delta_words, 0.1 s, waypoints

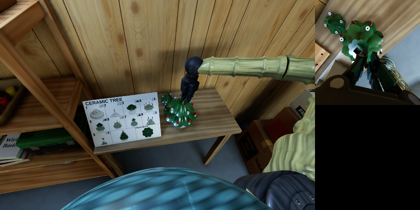R 167 610 565, -1 100 0, 60 1 -80, 11. Base. Head -19 49. Camera 847, 0 76 65, 100 0 0

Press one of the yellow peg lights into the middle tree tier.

R right 42 down 10 near 18 cw 7 close 11 B500500500 E501500
